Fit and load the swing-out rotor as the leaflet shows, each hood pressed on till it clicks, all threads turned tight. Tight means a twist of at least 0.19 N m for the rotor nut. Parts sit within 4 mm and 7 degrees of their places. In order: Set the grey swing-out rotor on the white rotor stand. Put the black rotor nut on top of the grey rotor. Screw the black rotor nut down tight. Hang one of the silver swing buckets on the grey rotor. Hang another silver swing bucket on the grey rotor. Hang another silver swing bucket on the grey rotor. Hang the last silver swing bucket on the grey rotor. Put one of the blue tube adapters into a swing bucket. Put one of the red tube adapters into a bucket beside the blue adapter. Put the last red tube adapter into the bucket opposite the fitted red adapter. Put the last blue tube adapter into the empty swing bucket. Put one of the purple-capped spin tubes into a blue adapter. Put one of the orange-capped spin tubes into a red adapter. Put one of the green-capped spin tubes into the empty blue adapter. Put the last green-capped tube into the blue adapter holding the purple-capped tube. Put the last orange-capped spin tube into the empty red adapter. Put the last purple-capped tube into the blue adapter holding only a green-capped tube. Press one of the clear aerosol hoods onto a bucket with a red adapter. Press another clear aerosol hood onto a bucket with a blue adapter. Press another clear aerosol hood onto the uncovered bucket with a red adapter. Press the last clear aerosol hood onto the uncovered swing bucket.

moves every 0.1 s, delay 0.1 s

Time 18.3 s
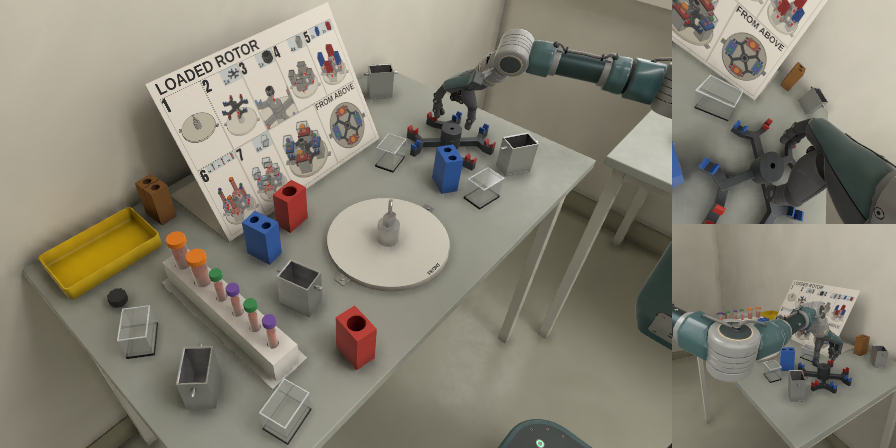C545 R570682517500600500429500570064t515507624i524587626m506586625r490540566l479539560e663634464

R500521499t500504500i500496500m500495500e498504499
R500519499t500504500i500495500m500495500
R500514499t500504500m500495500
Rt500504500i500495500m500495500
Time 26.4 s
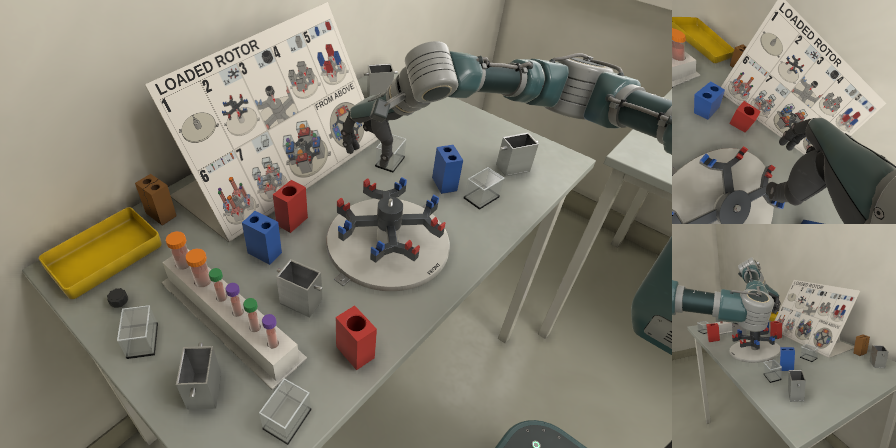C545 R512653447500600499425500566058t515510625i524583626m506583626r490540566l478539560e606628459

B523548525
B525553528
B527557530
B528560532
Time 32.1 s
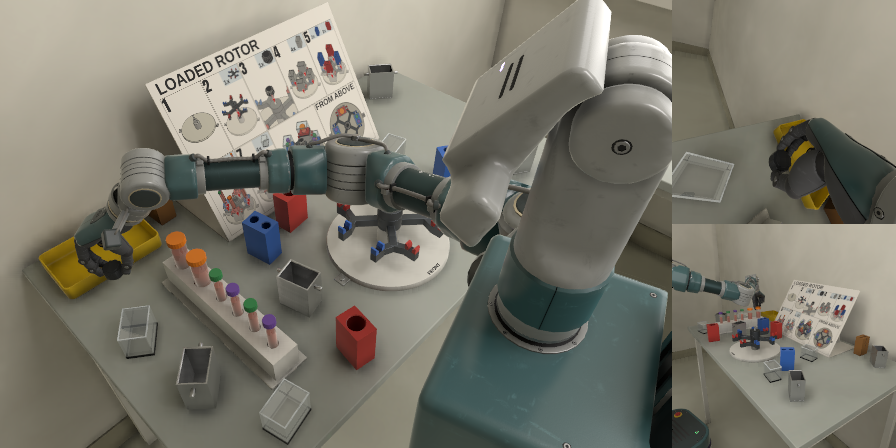C545 R404674401500600500400500507027t516527624i524569625m506568625r490540561l479539556e508636414

R543460511500475500500t501520494i499489497l500500498
R548468512500474499500r500501497l500501498
R550474513499472499500i499490497m500490496l500501498
R552479513499471499500l500501498
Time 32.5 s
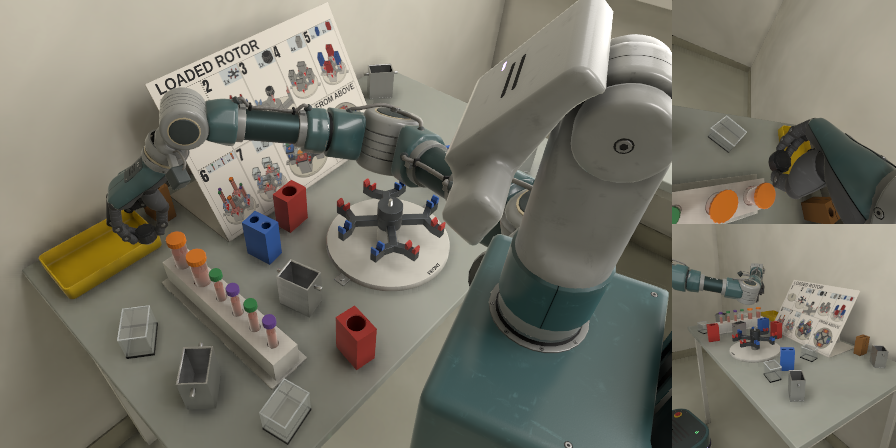C545 R422658406500600501404500471026t515527624i524568625m506567625r490540558l479540553e522630425

R552483513499471499500
R553486513500470499500r499501499l500501499
R553488513500470499500
R553491514499470499500
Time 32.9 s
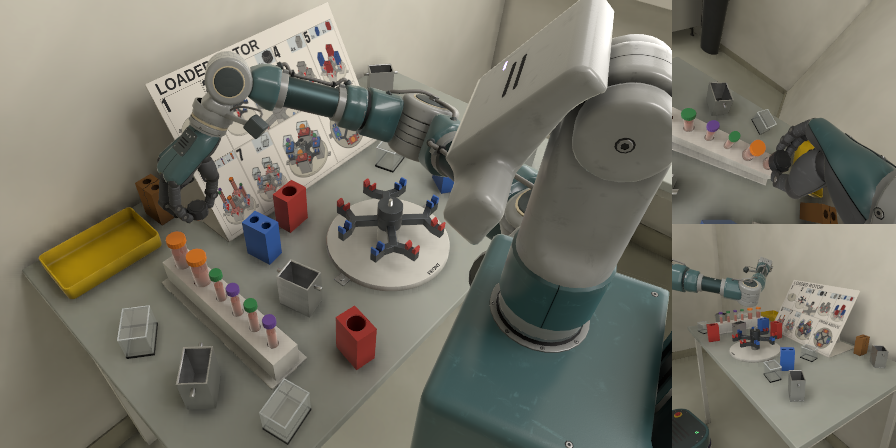C545 R447651413500600501429500430026t515527624i524568625m506567625r490541557l478541551e539628432

R554493514499469499500r500502499e526494507
R554495514499469499500
R554496514500470499500
R554498514500471499500
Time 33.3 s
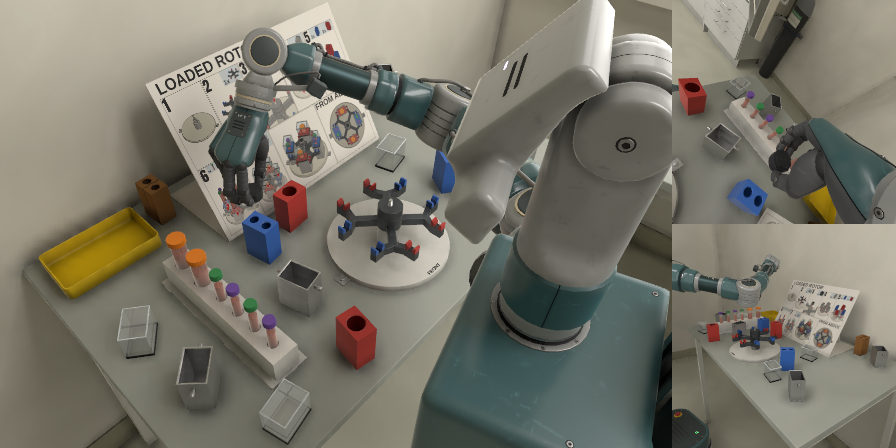C545 R467649418499600500461500408026t515527624i524568625m506567625r490543556l478541551e548626434

R555498514500471499500
R556499514500471499500
R556500514500472498500e530487502
R554501514499475498500e534482501
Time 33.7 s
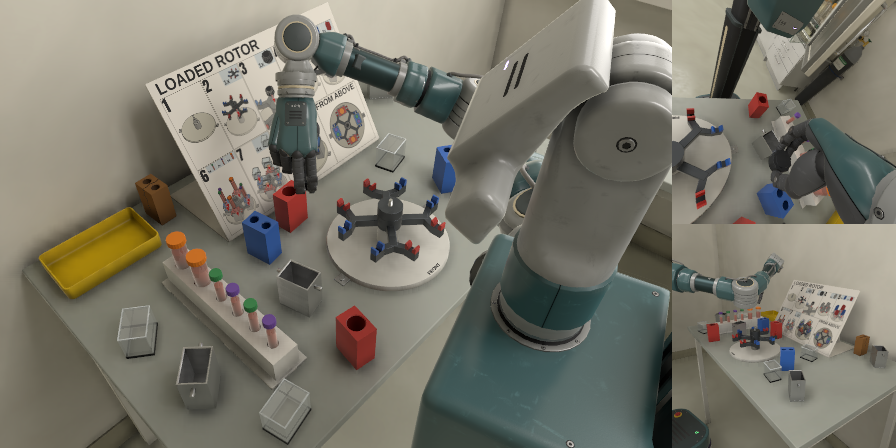C545 R490648425499600501502501400026t515527624i524568625m506567625r490543556l478541551e560625435

R552502513499478499500e535476500
R549506512500480499500e536475498
R546510511500483499500
R542514510500485499500
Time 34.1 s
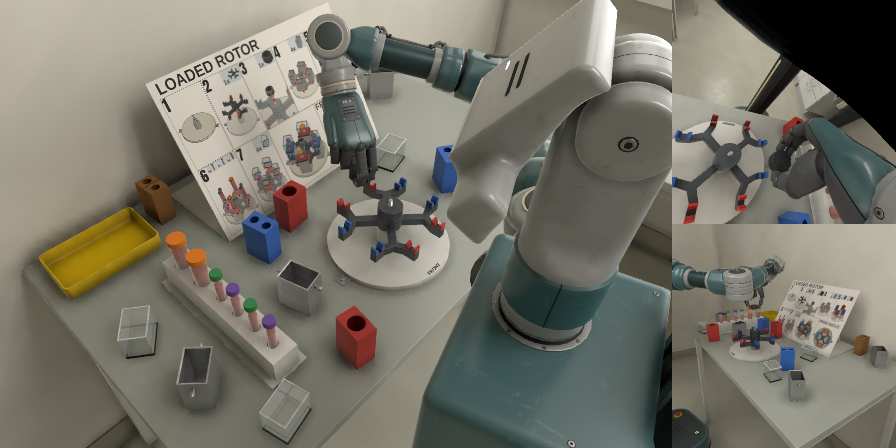C545 R511650431499600500534501406026t515527624i524568625m506567625r490543556l478541551e575615435

R534521509500487499500
R525527506500490499500
R514526502500494499500
R505520500500497500500
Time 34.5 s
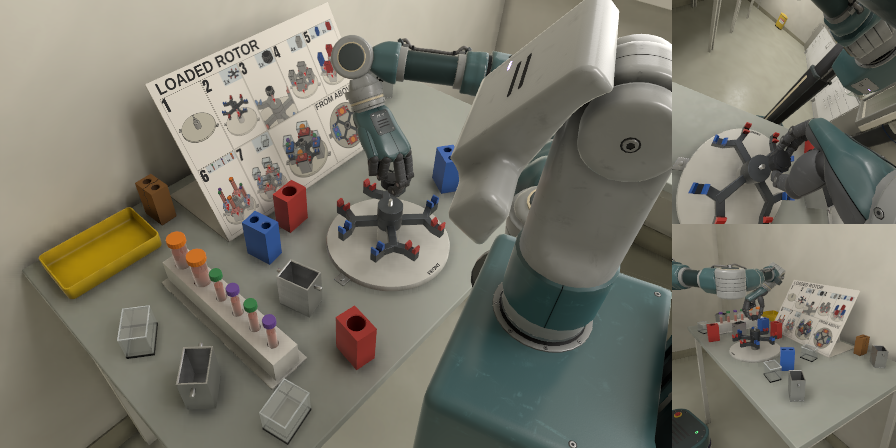C545 R524660435500600500549500413026t515527624i524568625m506567625r490543556l478541551e585613433

R501510499
hold
hold
hold
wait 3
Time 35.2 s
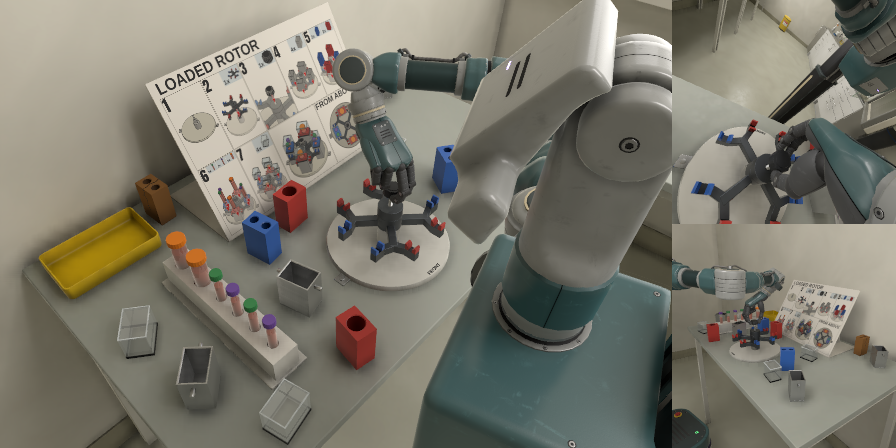C545 R525664435500600500550500414026t515527624i524568625m506567625r490543556l478541551e586613432

R500503500
R500506501
R500508500
R500508499
R500508499
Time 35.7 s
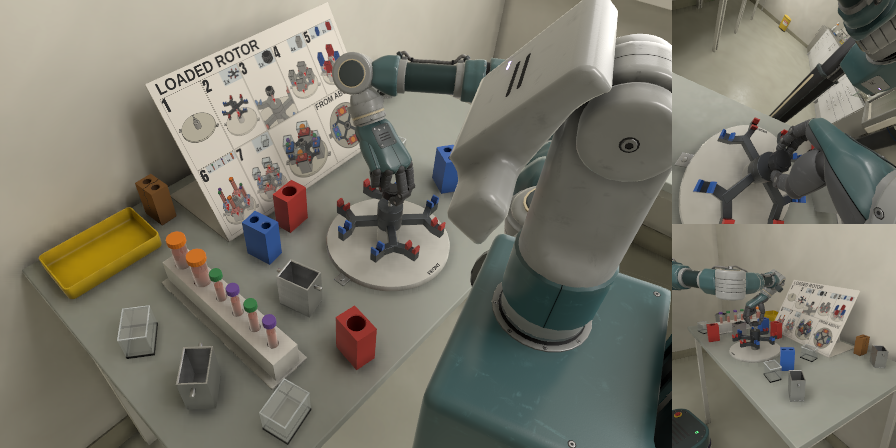C545 R525666435500600500550500414026t515527624i524568625m506567625r490543556l478541551e586614433

R500507499
R500504498
hold
hold
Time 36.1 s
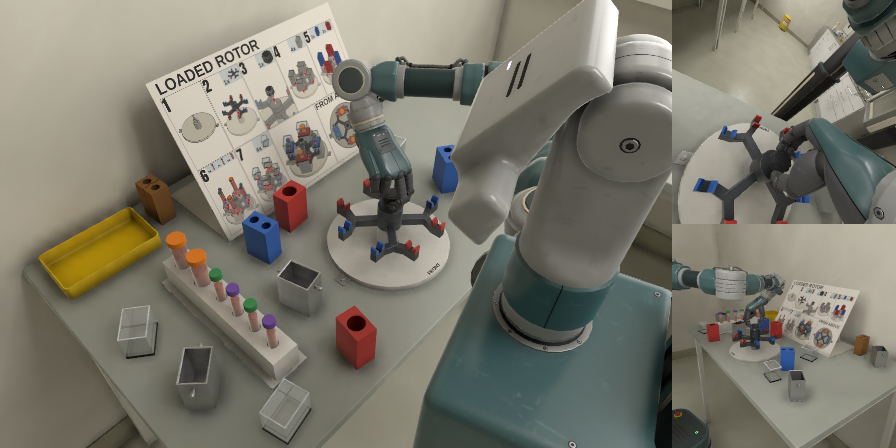C545 R524669435500600500550500414026t515526624i524568625m506567625r490543556l478541551e585614433

R500501499500513500500
R500501499500527500500
R501501499501541500500
R501501499501551500500
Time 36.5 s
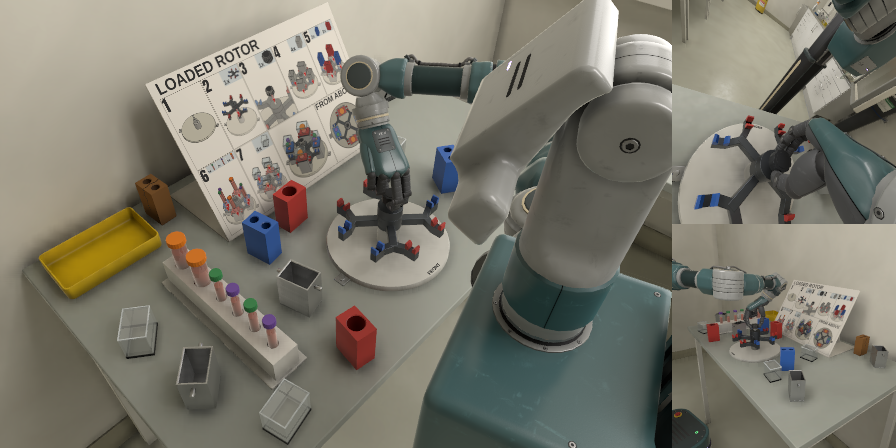C545 R524669435500600500527500404026t515527624i524568625m506567625r490543556l478541551e588614432

R501501498500556500500t503520494i498490498
R500501498500557501500
R500501498500558501500e544488474
R500501498501558500500
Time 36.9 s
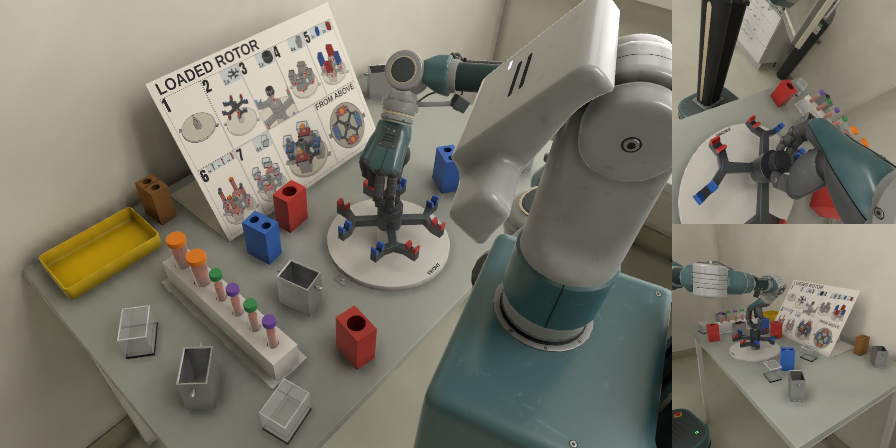C545 R525669436500600500440500420026t515526624i524568625m506567624r490543556l478541551e608608422

R500502498500557500500
R500502498500556500500
R500501498500548501500
R500501498501540500500
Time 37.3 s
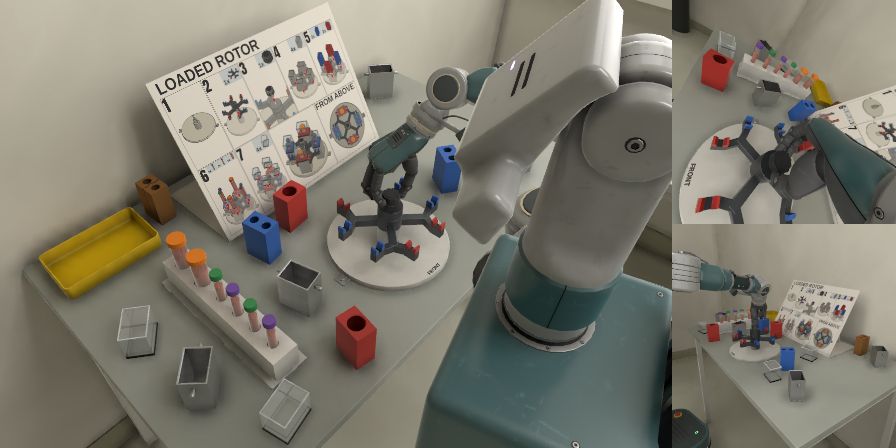C545 R525669436501600500403501478026t515526624i524567625m506566624r490543556l478541551e619603413

R500502498501536500500e507474487
R500502498500534500500
R500501497500532500500
R499502497500531500500
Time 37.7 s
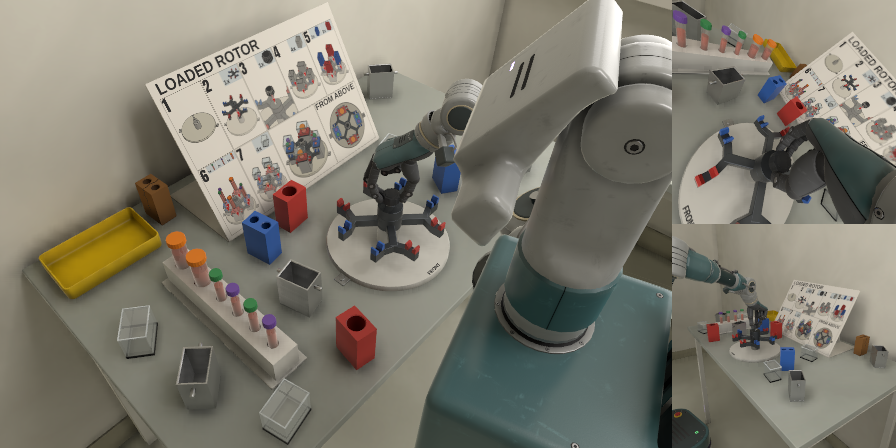C545 R525669436500600500404500528026t514526624i524567625m506567624r490543556l478541551e623594407

R499502497500532500500
R499502497500536500500t505522494
R499502497500540500500
R499501498500544500500
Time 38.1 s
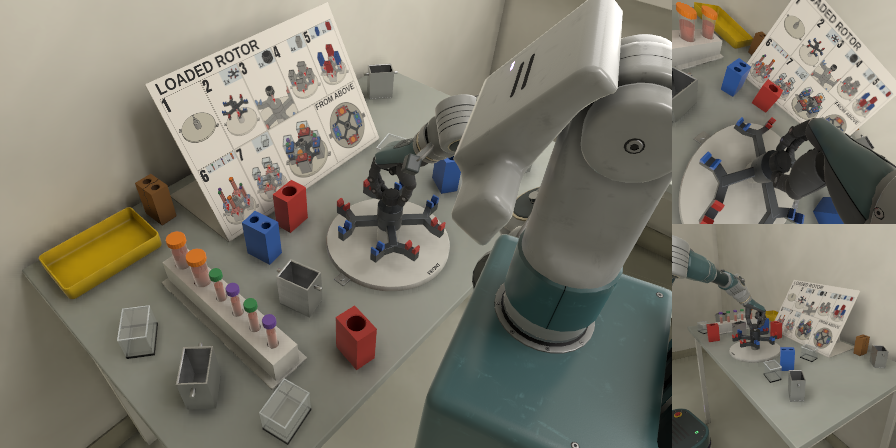C545 R525669436500600500429500570026t514526624i524567625m506567624r490543556l478541551e622594407

R499502498500550499500
R499502498501555499500
R498501498501557499500
R498501499500554499500t502513497i499494499m500495499
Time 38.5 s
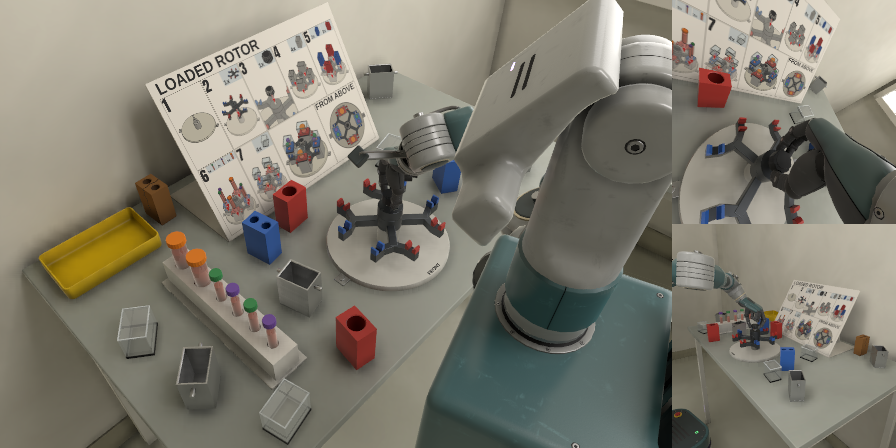C545 R525669435499600500494500600026t515526624i524568625m506567624r490543556l478541551e611603419

R498501499500544499500t500502500i500499500m500499500
R499501499501526499500t501500500i500501500m500501500
R499500499500499500500t501499500i500502500m500501500
R499500499500474500500t502499500i500503500m500502500
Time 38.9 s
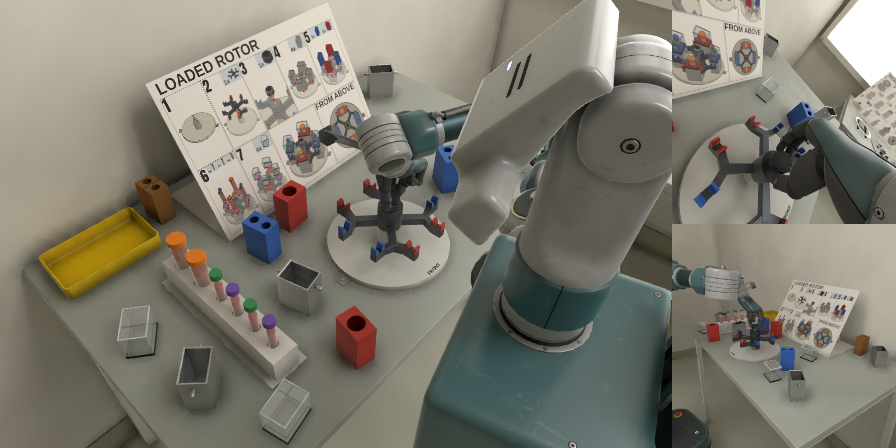C545 R525669435500600500543500590030t514524625i524569625m506568625r490543556l478541551e595613429

R500499498500455500500t502498500i500503500m500502500e543478477
R500499498500444500500t501492500i500507500m500508500r500498502l500499501
R500499498500440500500t500491499m500508500r500497504l501497503
R501499498500443500500t499494500m500506500r500498507l501498505
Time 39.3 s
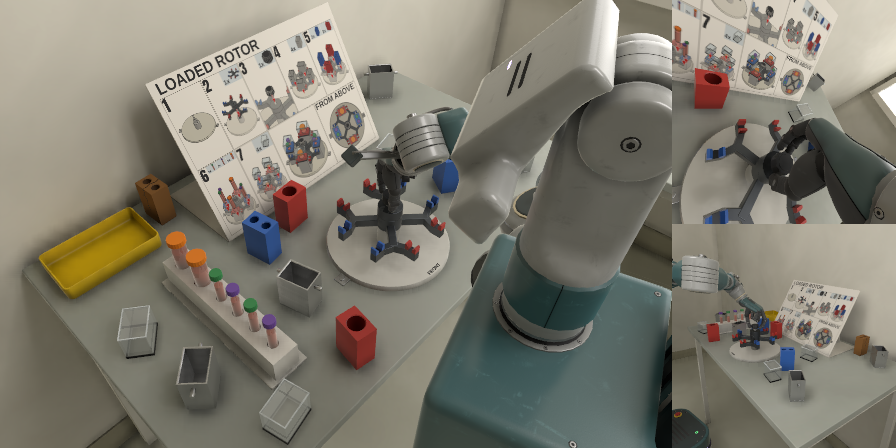C545 R525669435501600500477501597040t516519625i524574625m506574625r490542557l478541552e609605421

R500499498500452501500t499499500l500499503
R500499499499460501500i500501500r500499504l500500502
R499499499499463501500t500501500r500500502l500500502
R499498500499467501500r500500502
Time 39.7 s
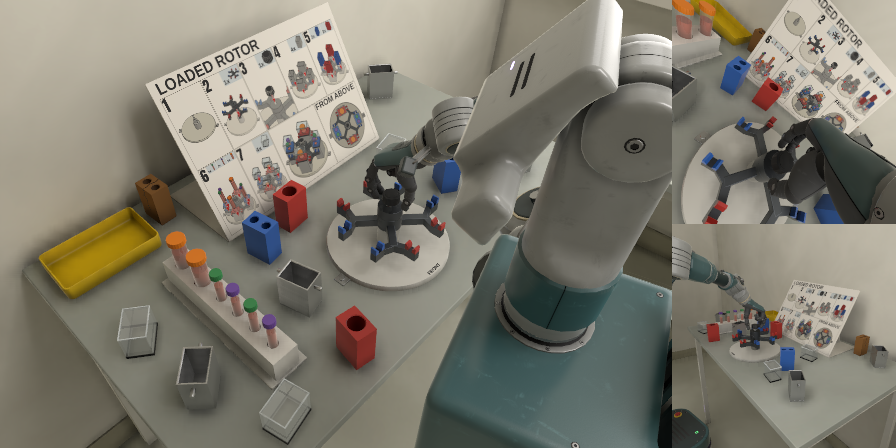C545 R525669435501600500421501561046t515516624i524577625m506578625r490540563l478539556e621595408

R499499500500470501500r500500502e496482498
R500499500500472501500r500500502l501500502
R500500500500472501500
R499500499500468501500
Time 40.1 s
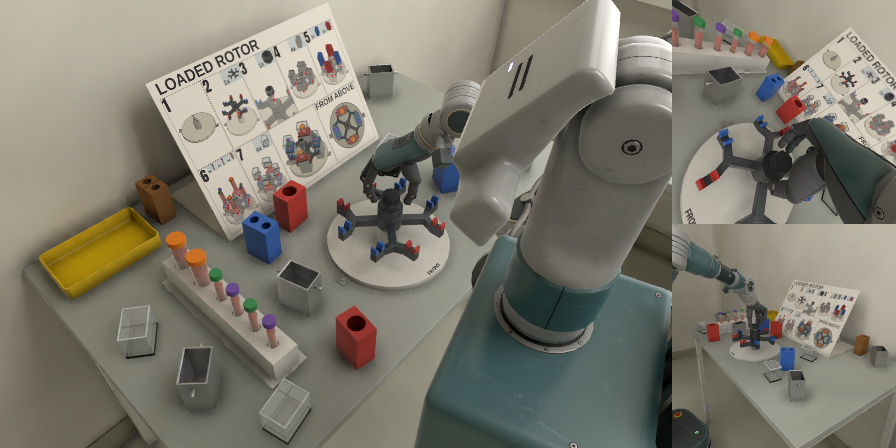C545 R525669436500600500401500517046t515516624i524577625m506578625r490540566l479539559e621589407

R499500498500463500500l500500501
R499499498500461500500
R499499498500454500500
R499499498500446500500
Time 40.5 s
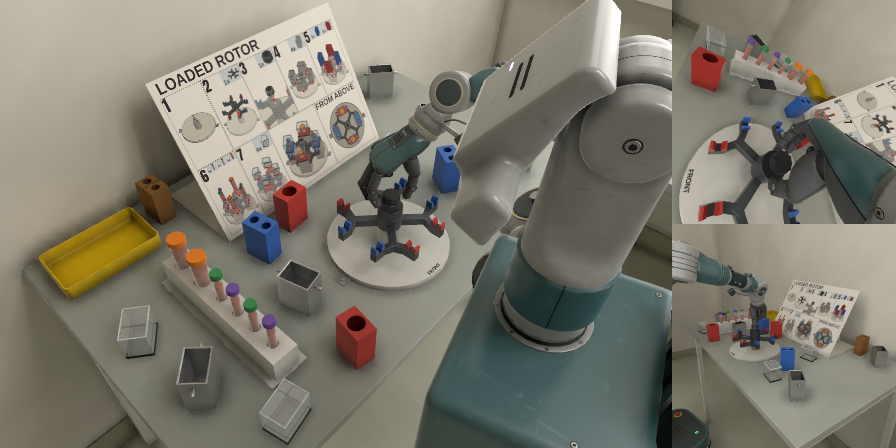C545 R525669435500600500405500469046t515516624i524577625m506578625r490540566l479539559e619597411

R499500499499441500500
R500500499499440500500t500502500i500499500m500499500
R500500499500440500500t500505500i500495500m500495500
R500500499501441499500
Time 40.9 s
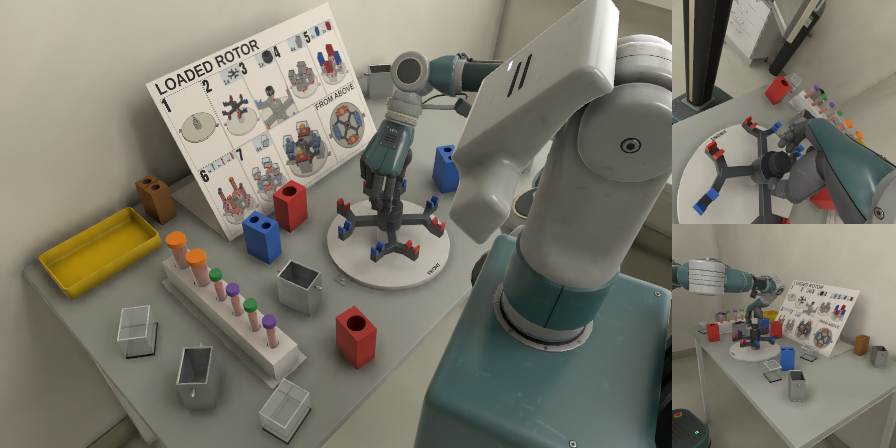C545 R525669435499600500461499408045t515517624i524577625m506577625r490540566l479539559e606607423

R501500499501450499500t500505500i500495500m500495500
R501500499500461499500t500504500i500496500m500496500
R501499499500476499500t500504500i500496500m500496500
Rt500504500i500496500m500496500
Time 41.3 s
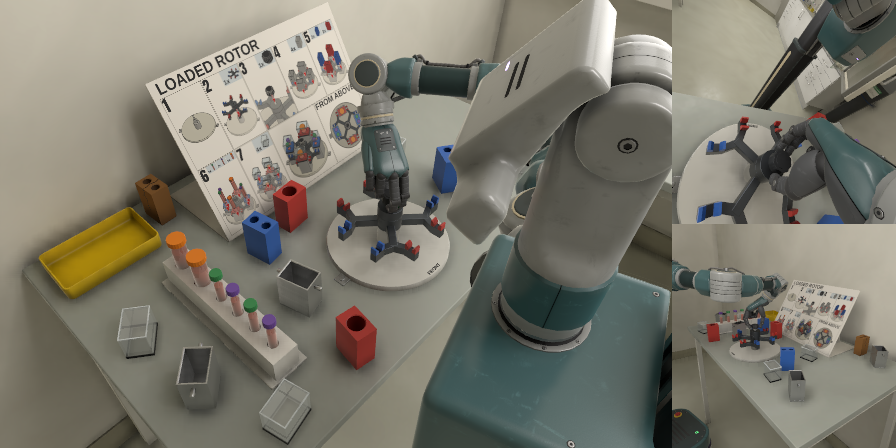C545 R525669435499600499526499404033t515523624i524570625m506571625r490540566l479539559e591615431

R501500499t500505500i500496500m500496500
R501500499t499500500i500501500m500496500
Rt500503499i499499500m500499500
Rt501512497i499495499m500496498r500500498l500500499
Rt502517495i499492498m500494497r500500497l501500497
R501501500t502516496
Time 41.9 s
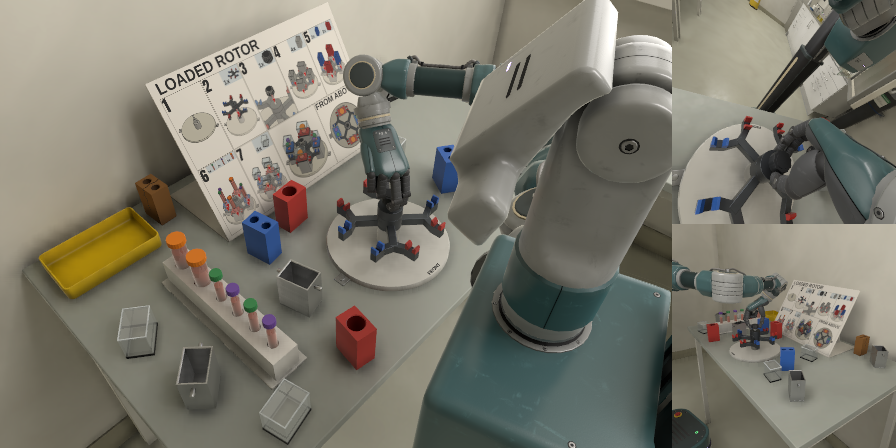C545 R525669435500600500530500405028t515525624i524569625m506568625r490540565l478539559e589616431

Ri499492498m500493498r500500497l501501497
Rt502515496i499491498r500500497l501501497
Rt502518496i499490498m500491498
Rt503520495i499489498m499490497r500500497l500500498
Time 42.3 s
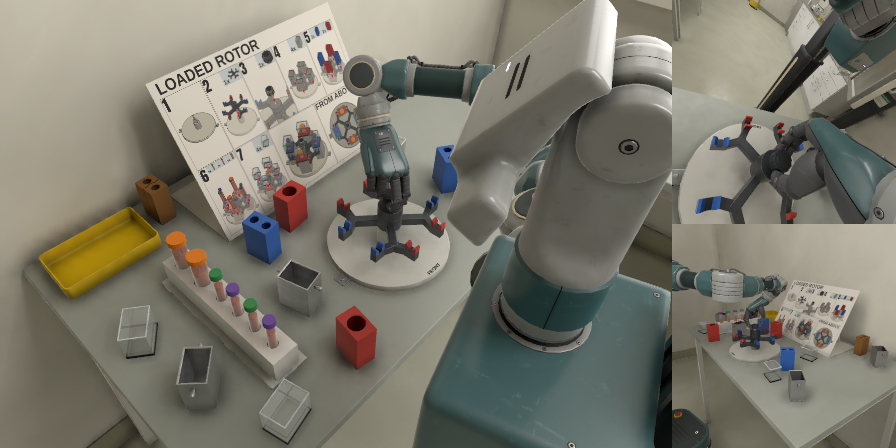C545 R525669435500600500530500405027t515526624i524569625m506568625r490540562l479540555e589616431

R501500499501505500500t503521494i498489497l500500498
R501500499501517500500r500501497l500500498
R501500499500532500500l500501498
R501500499500546500500
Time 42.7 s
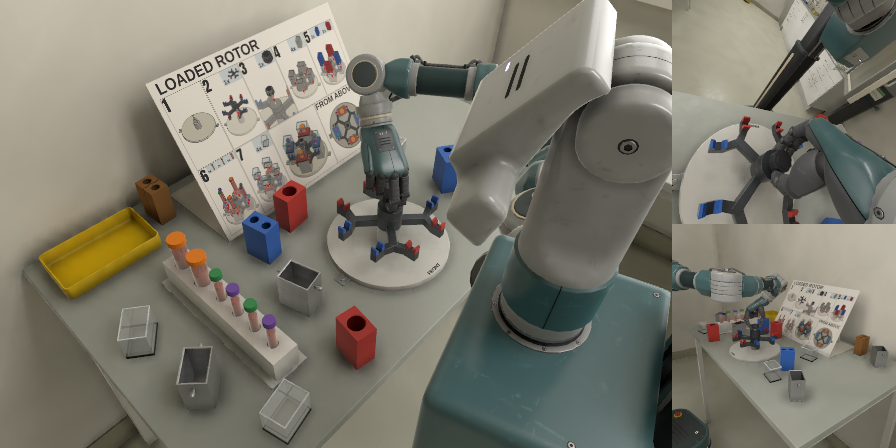C545 R525669435500600500520500402026t514526624i524568625m506567625r490540559l479540553e591615431

R501501498501555500500r500501498
R500500498501560500500e544477475
R500500498501561500500l500501499
R500501498501560501500r499501499
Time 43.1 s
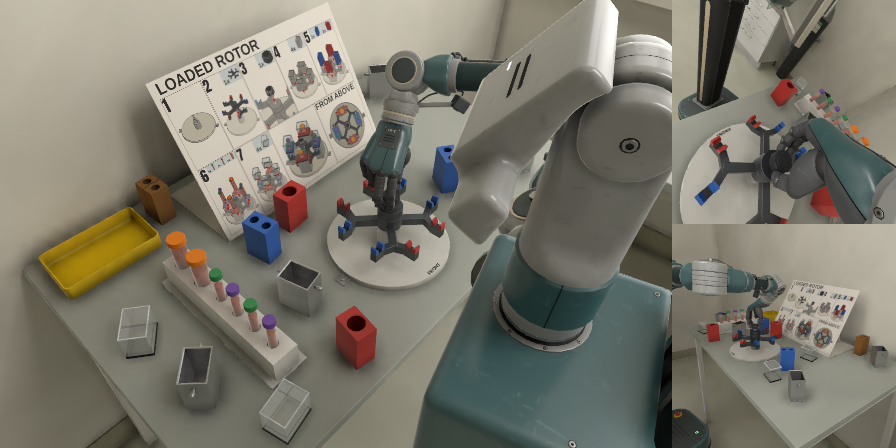C545 R525669436501600500448501415026t514526624i523568625m505567625r490542557l479541552e606607423

R500501498501557501500
R500500498500549501500
R500501498500542501500e514479481
R499501498500538500500
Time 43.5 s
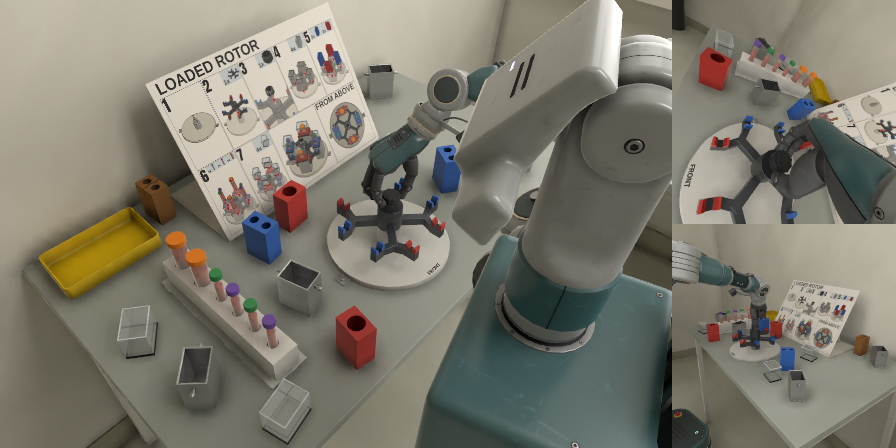C545 R525669436501600500402501478026t514526624i523568625m505567625r490542556l478542551e619596411

R499500498501533500500
R499501498501528500500e494472495
R499501498500525500500e492476498
R498501498500524500500
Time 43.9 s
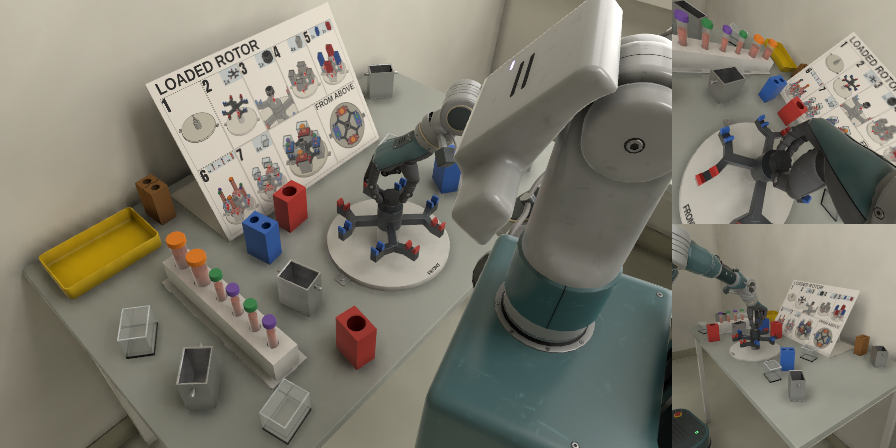C545 R525669436501600500404500527026t514526624i523568625m505567625r490542556l478542551e620586407

R498501498500527500500
R499501498500532500500
R499501498501536501500
R498501499501540500500
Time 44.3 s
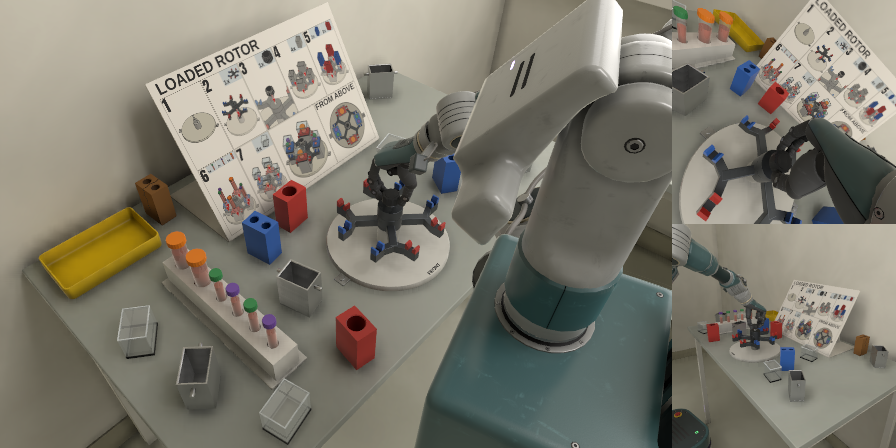C545 R525669435500600499426501567026t514526624i523568625m505566625r490542556l478542551e619588409

R498501499500547500500
R498501500500554500500
R498500500501558500500
R498500500501557499500t503515496i499493498m500494498
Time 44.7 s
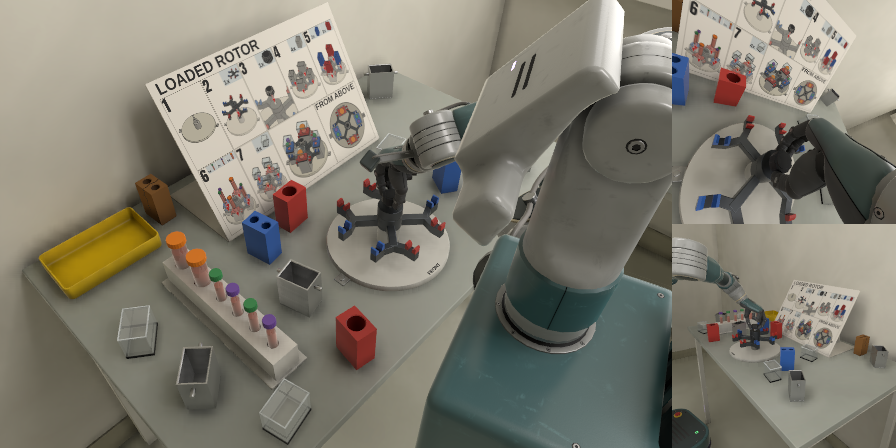C545 R525669435499600499477501597026t514526624i523568625m505566625r490542556l478542551e612598418

R499500500501548499500t501505499i500498499m500498499
R499500500501533499500t501500500i500501500m500501500
R499500499500505499500t501500500i500502500m500502500
R499500499500478500500t502500500i500503500m500503500
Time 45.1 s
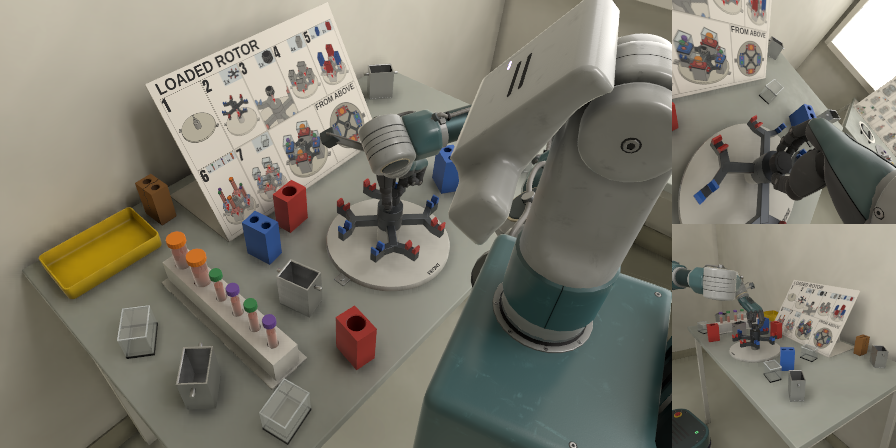C545 R525669435500600500543500590029t512523624i523568625m505567625r490542556l478542551e595613429

R500500499500457500500t502499500i500504500
R501499498500446500500t501495499i500507500m500506500r500499502l500499501e549458467
R501499497500442500500t500493500i500507501m501508501r500499504l500498504
R500499497500444500500t500493500l500499503
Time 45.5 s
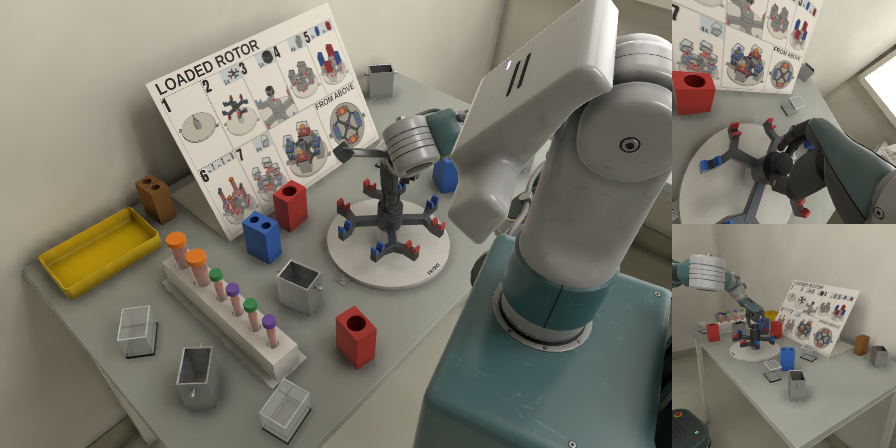C545 R525670436500600500492500600036t515521624i523572625m505570625r490542556l478542551e608602422

R500499498500451500500t500497500r500499506l501499505
R499499499499458501500m500501500
R499499499499461501500t500501500r500499505l500500503
R499498499500467501500r500500502l500500502
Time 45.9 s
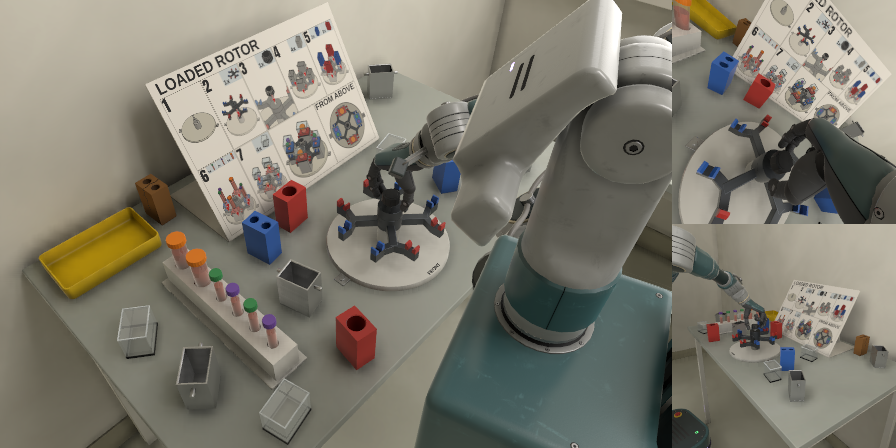C545 R525670435501600500428501570047t515515624i523577626m506577626r490540563l478540556e618588409

R499498500500473501500r500500502
R499499500500477501500l501500501
R500499500500478501500r500500501l501500501e500504502
R500500500500478501500e509522503
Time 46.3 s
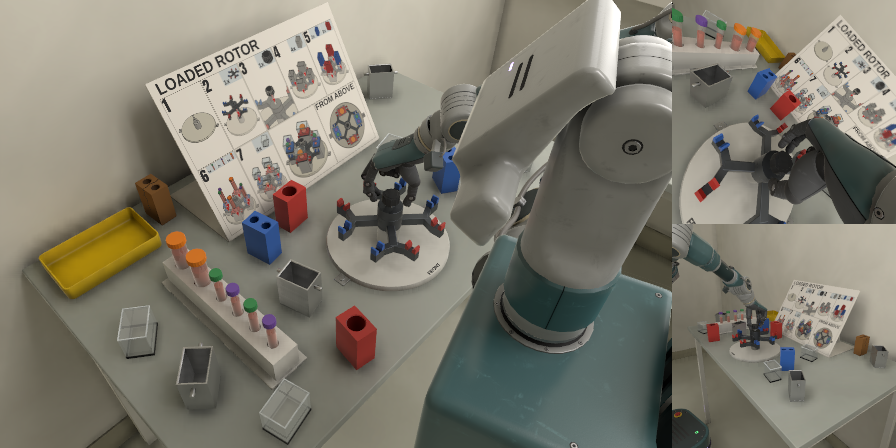C545 R525669435501600500406501534046t515516624i523577626m506577626r490540565l478540558e616579407

R500500499500474500500l500499501
R499500497500468500500
R498499497500463500500
R499499498499457500500
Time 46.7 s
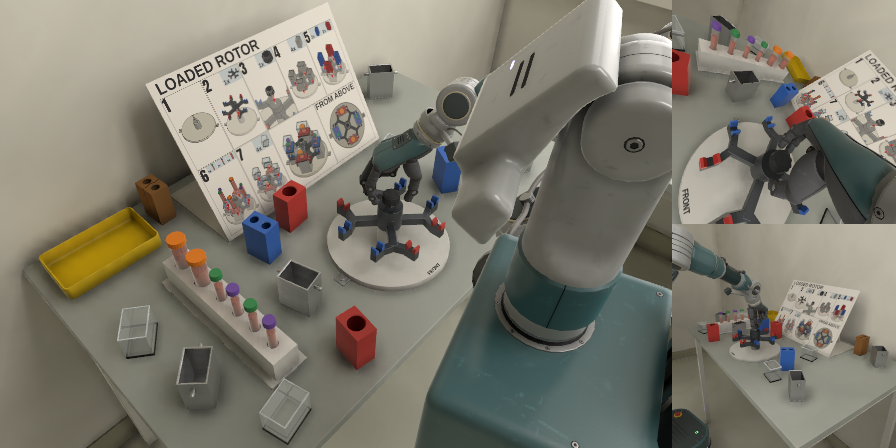C545 R525669436500600500400500497046t515516624i523577626m506577626r490540566l478539559e619590409

R499500499499449500500
R499500499500443500500t500505500i500495500m500495500
R500500499500440500500
R500499499500440500500t500505500i500494500m500495500
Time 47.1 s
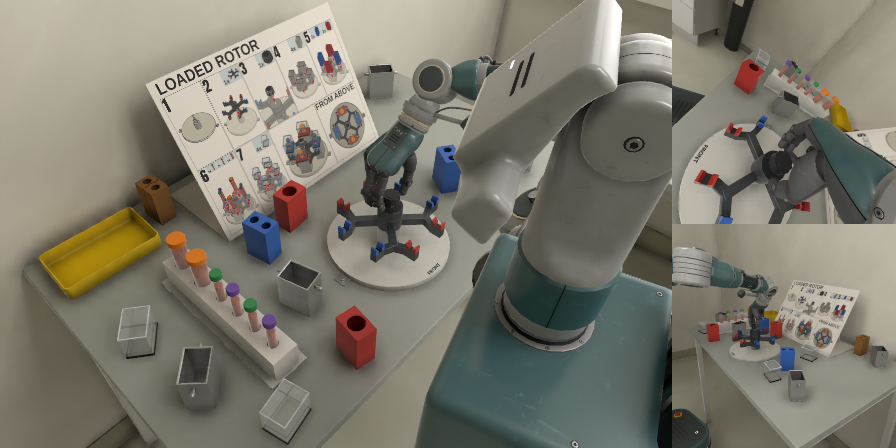C545 R525669435500600500427500432045t515517624i523576626m506576626r490540566l478539560e611602419

R500500500500441500500t500504500i500494500m500495500
R501500500501446499500t500504500i500494500m500495500
R501500499501455499500t500504500i500494500m500495500
R501500499501476499500t500504500i500499500m500494500
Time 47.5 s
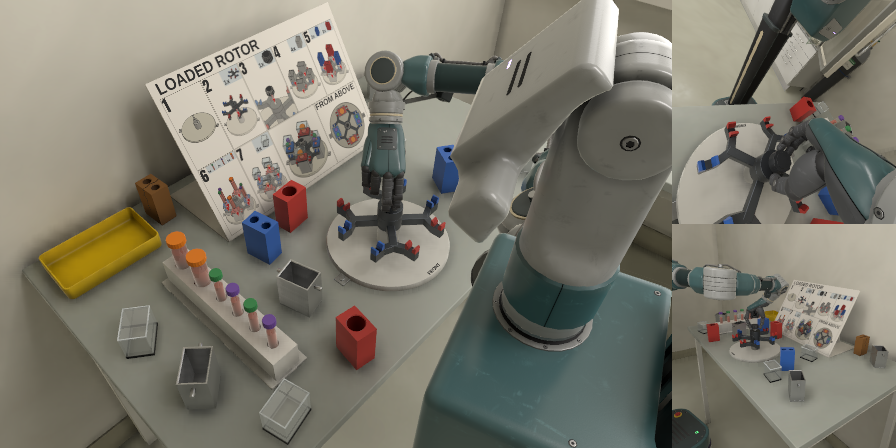C545 R525669435499600499503499400032t515522624i523569626m506569626r490540566l478539560e595613429

R501500500500504499500t500501500m500499500
R501500500501529499500t500507498i500494498m500497498l501500499
R501501499501547500500t501515496i499489497m500493496r500500497l501501498
R501500499501557500500t503521494i498486496m500488495l501501497
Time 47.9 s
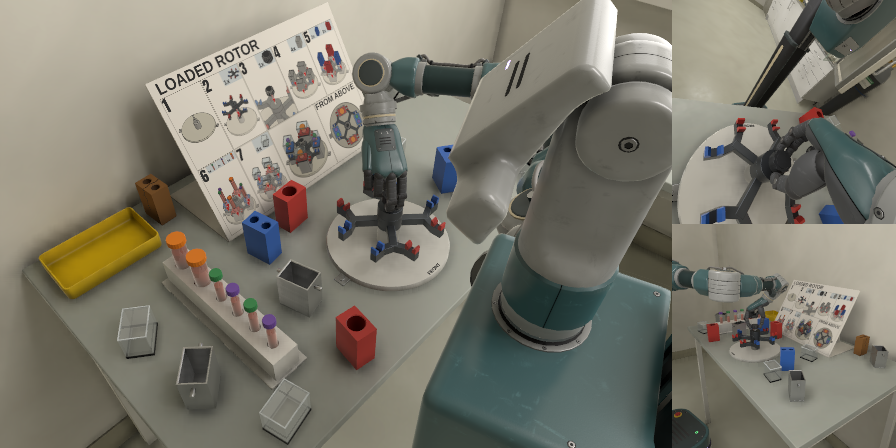C545 R525669435500600500505500400029t514524624i524569626m506568626r490540566l478539559e594614430

R501500499500561500500r500500497e542473475
R500500499500561500500r500500497l501500498
R500500499501561500500m499490497r500500497l500500498
R500500498501557500500l500500498
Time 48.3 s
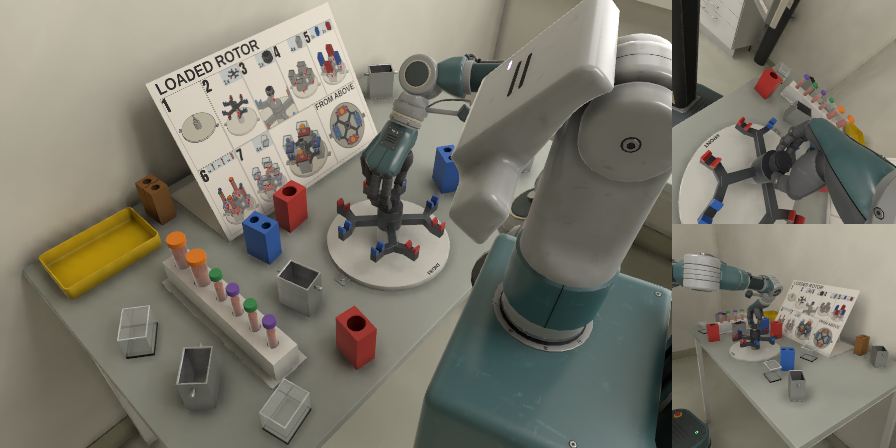C545 R525669436501600500429500429026t514525624i524567625m506566625r490540562l479540556e610603420

R500500498501549501500r500500497l500500498
R501500499500542501500
R500500499500537500500t504521494i499489497r500501497l500501498
R500500499501531500500
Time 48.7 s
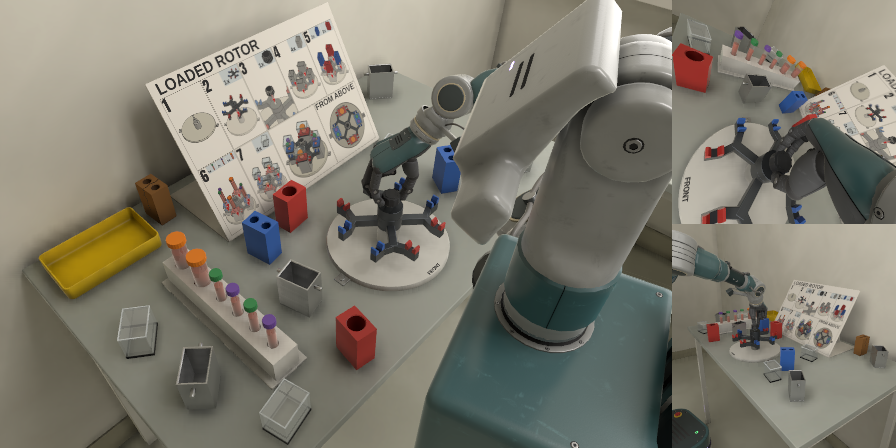C545 R525669436500600500400500494026t514525624i523567625m505566625r490540559l479540554e619590410

R500500498501526500500t504519495m500492497r500501498l500501498e492473495
R499500497500523500500t503515496i499491498m501494498r500501498
R499500497500522501500t503517495i498490497m501493497l500501499e501498498
R499500497500523500500t504520494i498489497m500492497r500502499
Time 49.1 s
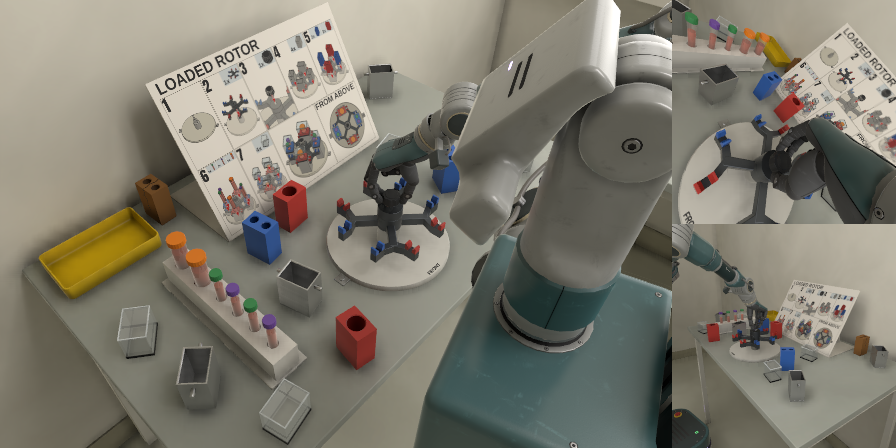C545 R525669436501600500406501534026t514525624i524567625m506566625r490541557l478541552e616579407

R499500497500528500500t504521494m500491496
R499500498500534500500
R499500498501538500500
R499500498501544500500
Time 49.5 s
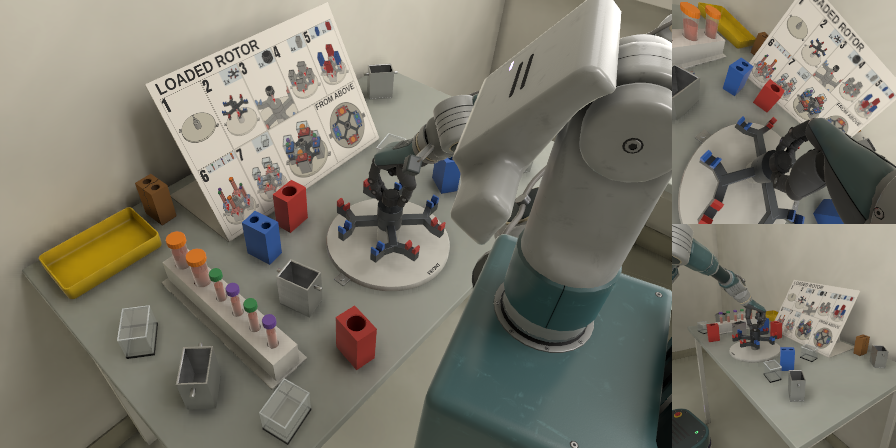C545 R525669436500600499427501568026t514525624i524567625m506566625r490543556l478542551e618586408

R499500499501551500500
R499500499500557500500
R498500499500559500500t504519495i498490497m499492497
R498499499500552499500t502509498i499495499m500496499
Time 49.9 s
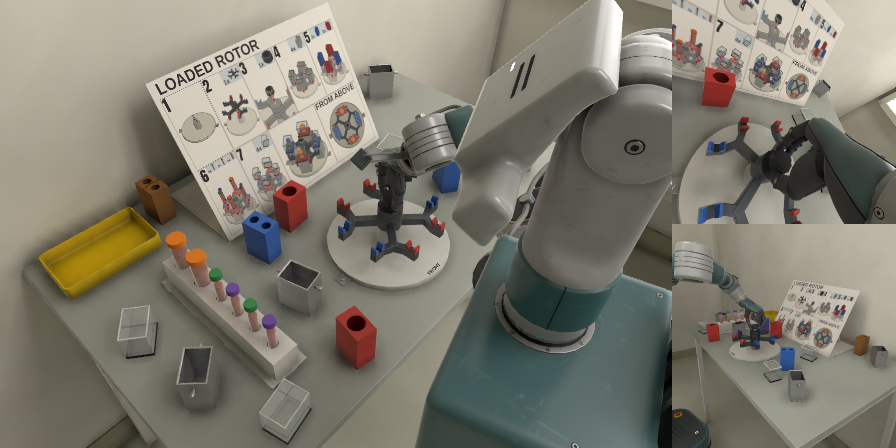C545 R525670436499600500490500599026t514525624i524567625m507566625r490543556l478542551e609600420

R498499499500540498500t501500500i500501500m501500500
R499499499501516499500t501499500m501501500
R499499499500488499500t502499500i500502500m500502500
R500500498499464499500t502499500i500503500m500502500
